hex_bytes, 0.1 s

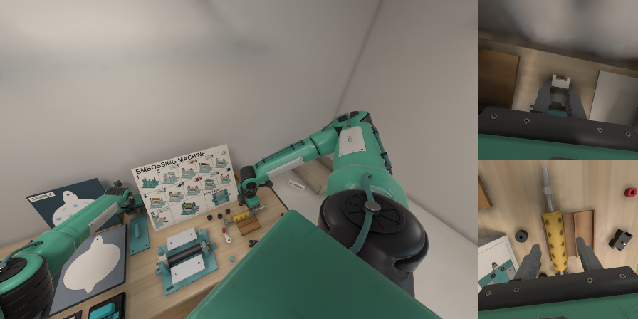R 39 679 431, 0 100 0, 46 0 -89, 57. L -500 732 463, -16 93 33, 89 0 45, 23. Base. Camera 752, 0 66 75, 100 0 0

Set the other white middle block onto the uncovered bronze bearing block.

8008008008008008007C48068027F67F77FB81BFFE800800800
